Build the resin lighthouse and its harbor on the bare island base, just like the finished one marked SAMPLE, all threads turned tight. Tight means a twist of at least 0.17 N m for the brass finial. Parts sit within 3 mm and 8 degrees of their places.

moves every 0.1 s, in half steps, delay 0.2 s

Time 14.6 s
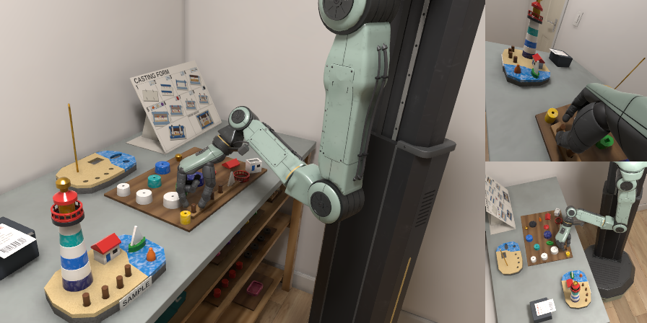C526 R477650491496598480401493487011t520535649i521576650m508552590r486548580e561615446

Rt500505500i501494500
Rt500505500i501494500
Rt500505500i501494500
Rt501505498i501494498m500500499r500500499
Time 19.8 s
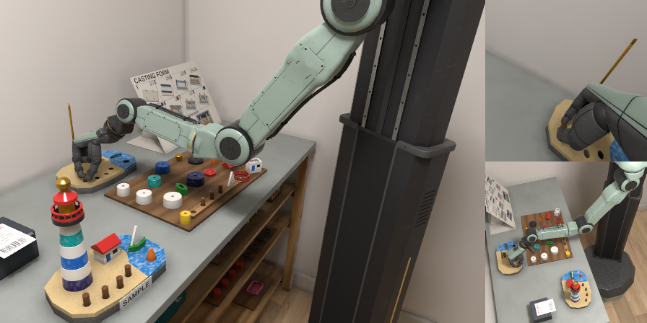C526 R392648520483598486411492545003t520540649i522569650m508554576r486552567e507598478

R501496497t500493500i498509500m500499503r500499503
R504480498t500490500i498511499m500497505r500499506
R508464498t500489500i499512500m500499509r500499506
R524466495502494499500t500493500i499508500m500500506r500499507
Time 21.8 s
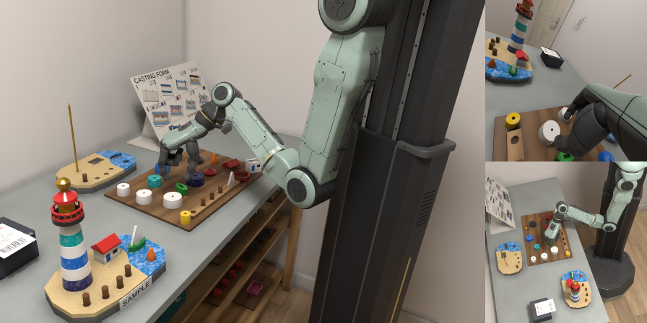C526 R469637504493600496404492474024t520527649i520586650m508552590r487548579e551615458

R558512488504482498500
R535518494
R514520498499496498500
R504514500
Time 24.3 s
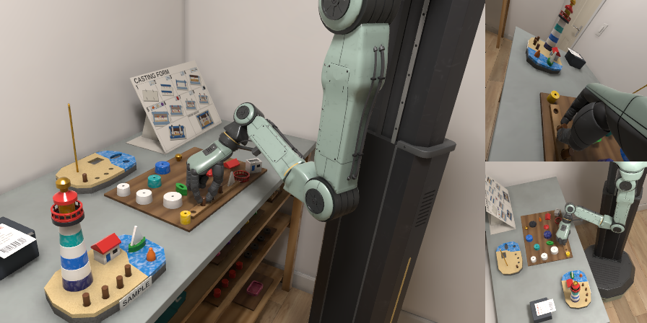C526 R483651500494600498408494461000t519540648i522567650m508552586r487548576e559615448

R500482500m500500496r500501497
R498472501
R485466505500502500500m500500496r500501497
R466466512500508500500
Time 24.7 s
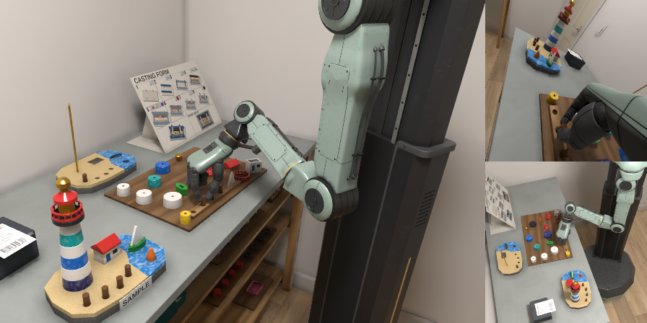C526 R483649500494600498408494461000t519541648i523567650m508552581r487549572e558615448

R439472520500514500500m500501497r500501498
R418476528498518501500
R409480532498522501500m500502499r500502498
R405482532500524500500
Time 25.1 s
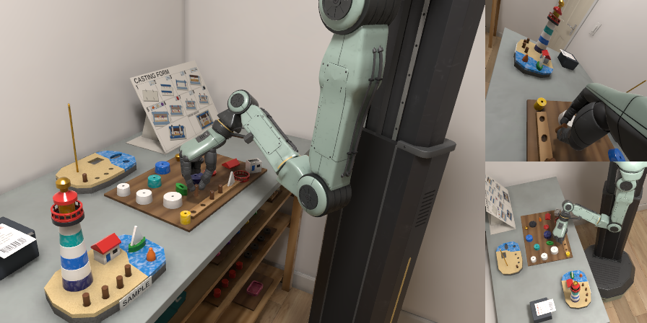C526 R475642502494600499406494467000t519541648i523567650m508552577r487550569e554615454

R404486530501524502500
R404488530502524504500
R402492531501524502500
R401496529501524502500
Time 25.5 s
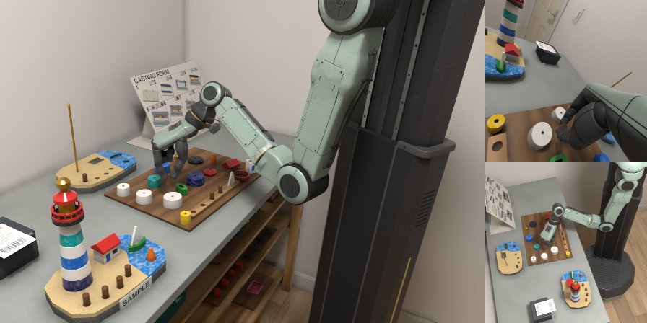C526 R454638509495600498401495484001t519541648i523567650m508554576r486552567e544613464

R403500529503524501500
R403500529504524503500t503515496m500500499
R403500529502524504500
R403504529501524502500
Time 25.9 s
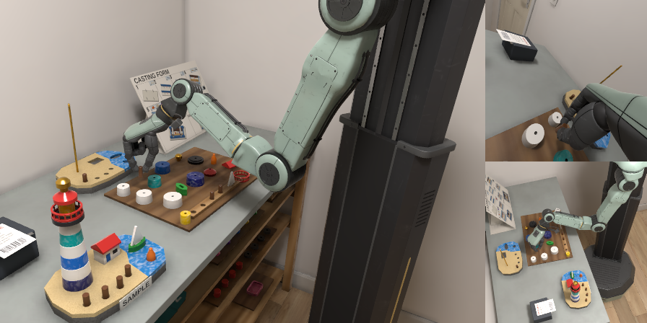C526 R433637516495600500400495502001t519541648i523567650m508554576r487552567e530609472

R406506527501524502500
R416508524502522504500
R433512518504516503500
R453518513503512501500
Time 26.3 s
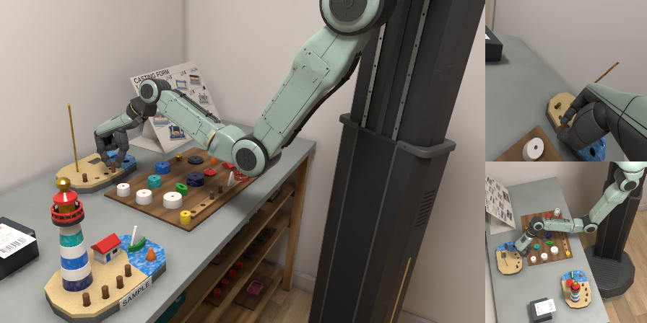C526 R408638523495600500403495522001t520541649i523567650m508554575r487552567e512601478

R473522508501508502500
R491522504
R500514500
R502506499
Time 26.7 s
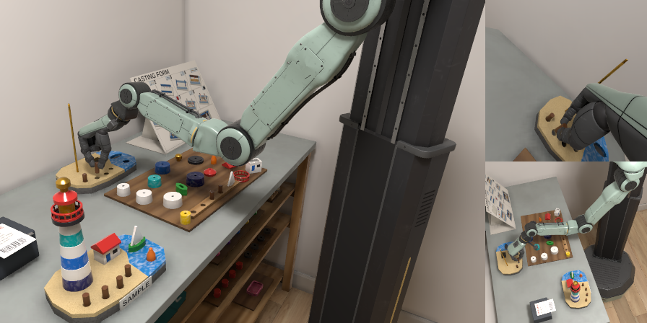C526 R399641526495600501404495529001t520541649i523567650m508554575r487552567e507598479

hold
hold
R496506502502500495500
R495512503505500491500
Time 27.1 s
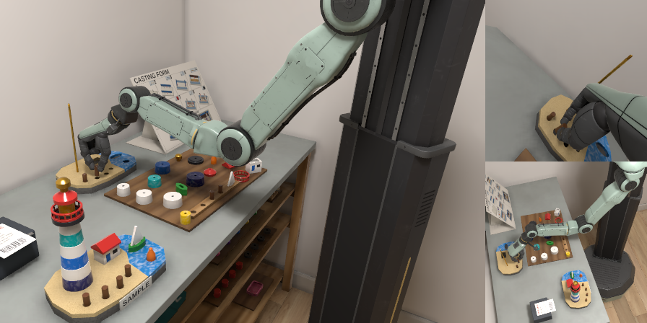C526 R399643526494600502405494529001t520541649i523567650m508554575r487552567e508598479

R496514500503500492500
R499514498
R500512500t504515495
R500510500
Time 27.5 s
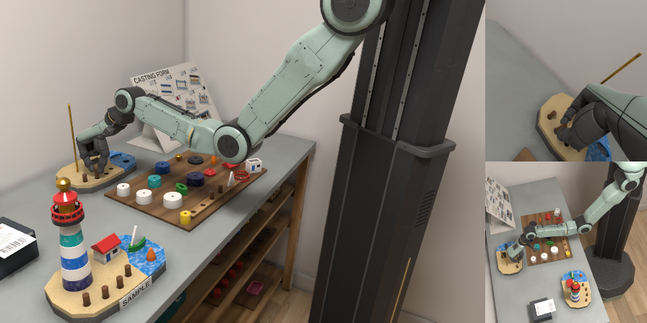C526 R399646526499600503404498529001t520541649i523567650m508554575r487552567e505597479

R500506500
hold
hold
hold
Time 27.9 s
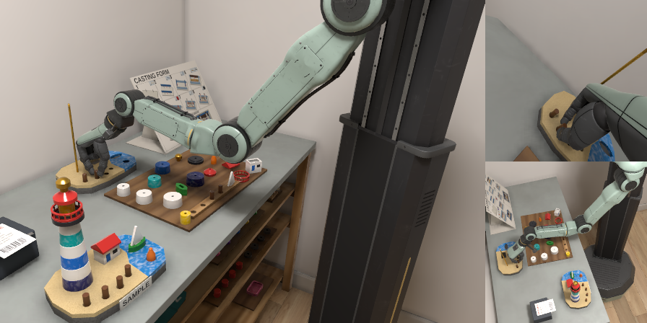C526 R399648526499600503404498529001t521541649i523567650m508554575r487552567e505597479

R500500500t501508498i500493498
R500502500t499500500i500499500
Rt500499500i500501500
hold
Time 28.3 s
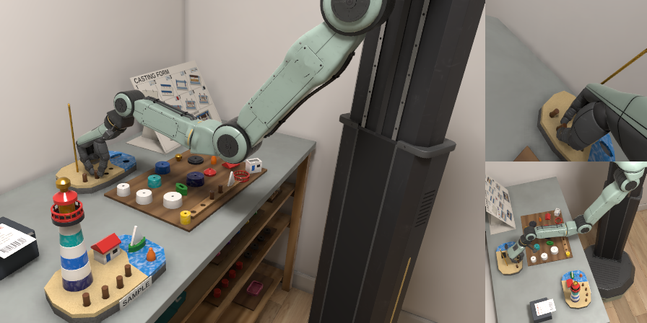C526 R399648526499600503404498529002t521541649i522568651m508554575r487552567e505597479

Rt500499500
Ri500501500
Rt501495500i500505500m500500501r500500501
R502496499t500491500i498512499m500500502r500498506
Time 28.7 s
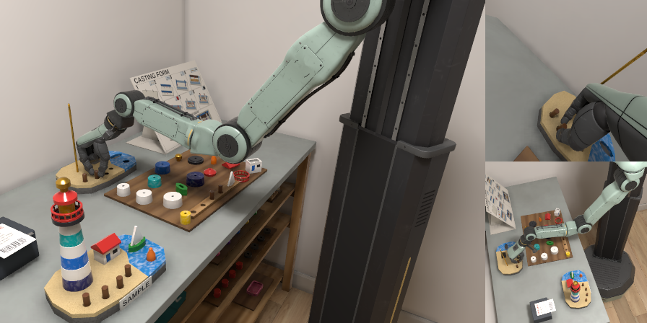C526 R399648526499600503404498529004t520538649i522569650m508554575r487552567e505597479

R504480498t500490500i498513500m500498508
R508466498t499491500i498511500m500499505r500499506
R523466498500496500500t499496500m500499508r500499506
R543476493500490500500m499500506r500499506
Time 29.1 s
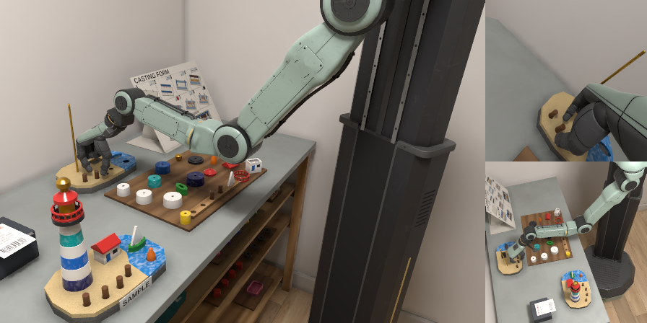C526 R399645526499600503404498529019t520529649i521581650m508553581r487550573e505597479

R567484488499486503500m499500506
R587488487499484503500t500501500
R597492485498480501500m500500502
R601492483497480499500
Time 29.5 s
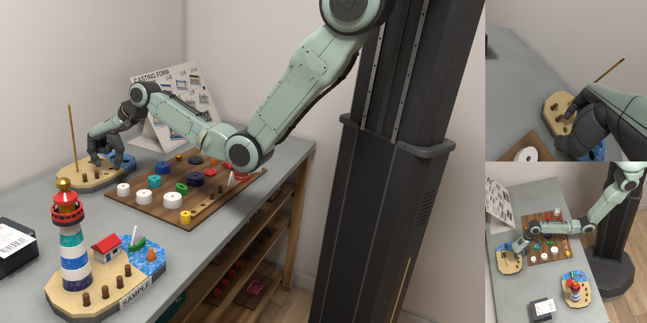C526 R413640523497600504402496520024t520527649i520585650m508552588r487549579e517604476

R601494483497480499500m500500501
R601496483497480499500
R601498485497480499500
R603498484499480498500
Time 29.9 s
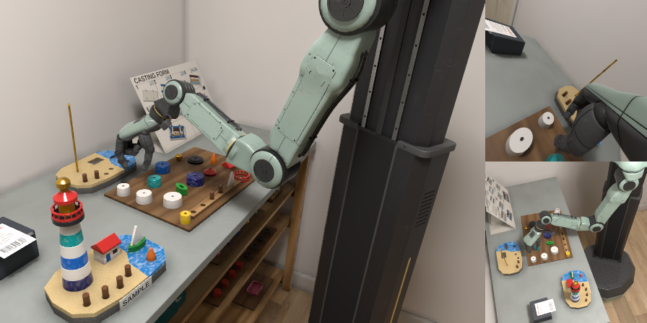C526 R436638520496600502400495505023t520527649i520585650m508552589r487549579e532610471

R603498484497480499500
R601498485497480499500
R601500485497480499500
R601500483497480499500
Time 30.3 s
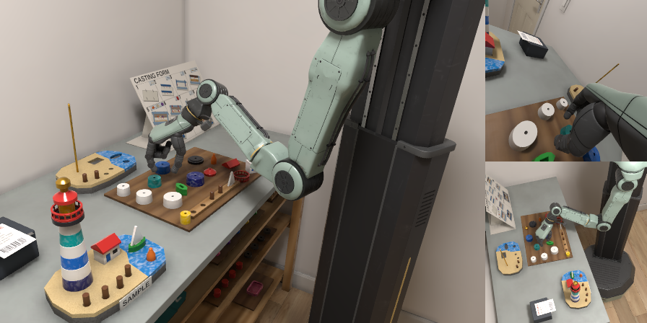C526 R456637516494600501401494491023t520527649i520585650m508552589r487549579e542613466

R596502483497480499500
R591504486497482499500
R574508489499484498500
R558512492499486498500
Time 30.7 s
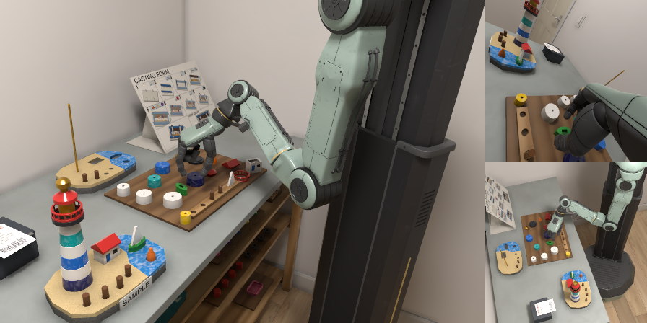C526 R477637513493600500403493477023t520527649i520585650m508552589r487549579e551615459

R535516494
R514520498
hold
R501504502
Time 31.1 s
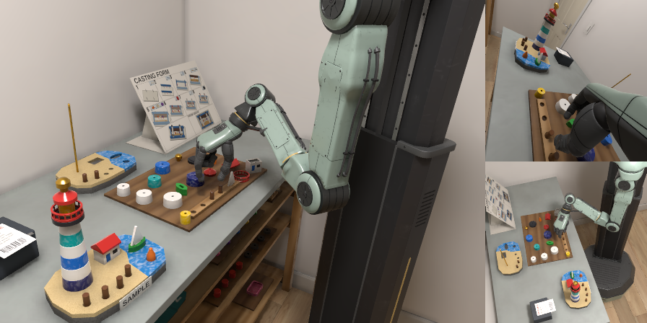C526 R488640511493600499405493469023t520527649i520585650m508552589r487549579e555615454

hold
hold
R500514496499500498500t500502500i500497500
R501530493t500505500i500494500
R503536492t500505500i500494500
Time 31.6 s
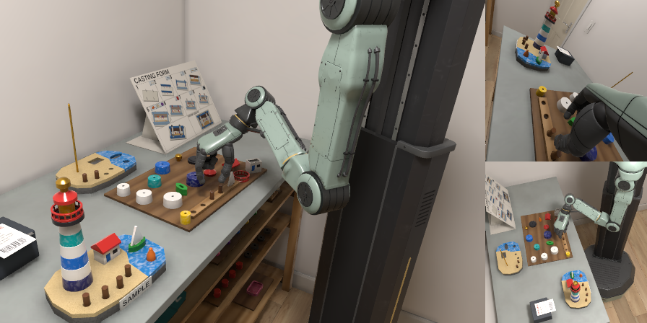C526 R488641511494600499405493469023t520527649i520585650m508552589r487549579e555615454

R502534495t499505500i500494500
R501528497t500505500i501494500
R500520500t500504500i501494500
R500510500t500504500i501494500
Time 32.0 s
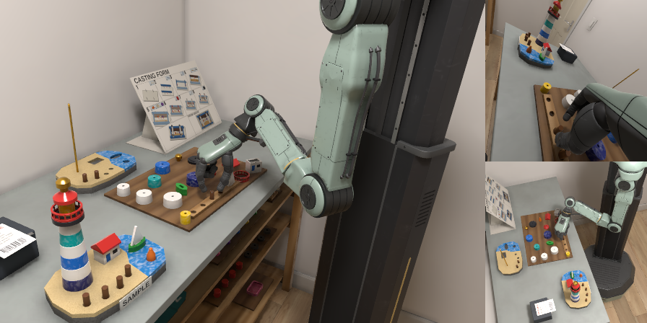C526 R489649509494600498405494469013t519533649i520578650m508552589r487549579e557615451

Rt500505500i500494500
R500500500t500505500i501494500
Rt500505500i501494500
Rt500502500
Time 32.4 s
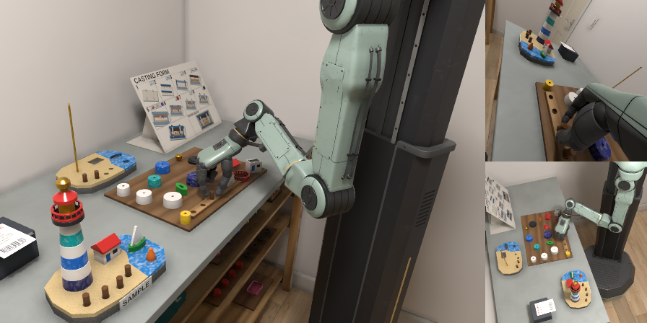C526 R489651509494600498405494469005t520538649i521572651m508552589r487549579e557615450

Rt500505498i500493497m500500499
Rt501511496i502488495m500500496r500500497
Rt501517494i502485494
Rt502516495m500500496r500500496
